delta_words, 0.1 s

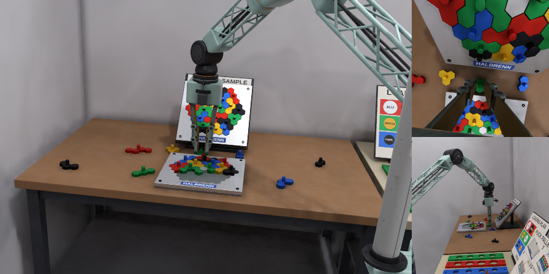R 15 568 1501, 0 100 0, 99 0 -14, 26. Base. Camera 609, 2 34 94, 100 -5 0

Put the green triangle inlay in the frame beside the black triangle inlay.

R right 0 tipaway 0 close 26 B500500500
